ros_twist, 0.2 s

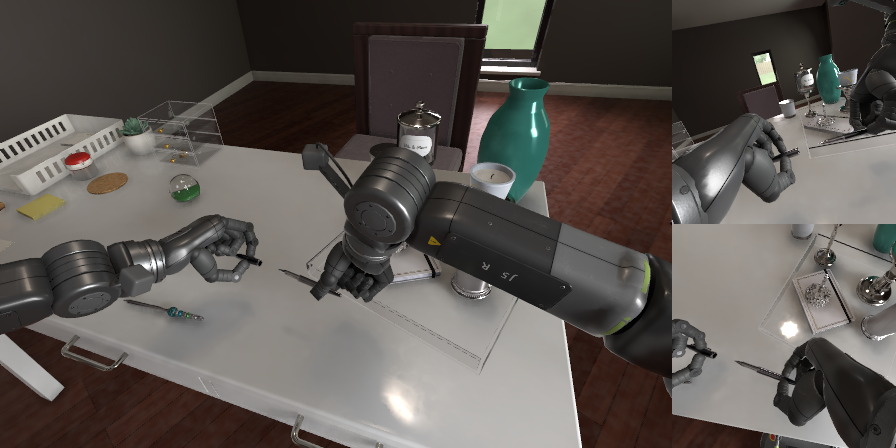R 481 189 81, -39 51 -77, 83 -16 -53, 0, tips 18 36 106, 19 54 107, 6 45 63, -10 43 56, -22 42 51. L 512 321 86, 39 -49 -78, -88 6 -47, 1, tips 18 -34 106, 19 -56 108, 7 -44 66, -10 -42 59, -22 -41 53. Camera 186 34 480, 71 30 -63, 34 -94 -7

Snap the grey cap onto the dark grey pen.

right_twist: {linear: {x: -0.002, y: 0.015, z: -0.003}, angular: {x: -0.17, y: -0.10, z: 0.16}}
right_gripper: {position: 0.000}
right_thumb: {thumb_x: 0.000, thumb_y: 0.000, thumb_z: 0.000}
right_index: {index_x: 0.000, index_y: 0.000, index_z: 0.000}
right_middle: {middle_x: 0.000, middle_y: 0.000, middle_z: 0.000}
right_ring: {ring_x: 0.000, ring_y: 0.000, ring_z: 0.000}
right_little: {little_x: 0.000, little_y: 0.000, little_z: 0.000}
left_twist: {linear: {x: -0.004, y: -0.016, z: 0.006}, angular: {x: 0.06, y: -0.10, z: -0.24}}
left_gripper: {position: 0.000}
left_thumb: {thumb_x: 0.000, thumb_y: 0.000, thumb_z: 0.000}
left_index: {index_x: 0.000, index_y: 0.000, index_z: 0.000}
left_middle: {middle_x: 0.000, middle_y: 0.000, middle_z: 0.000}
left_ring: {ring_x: 0.000, ring_y: 0.000, ring_z: 0.000}
left_little: {little_x: 0.000, little_y: 0.000, little_z: 0.000}
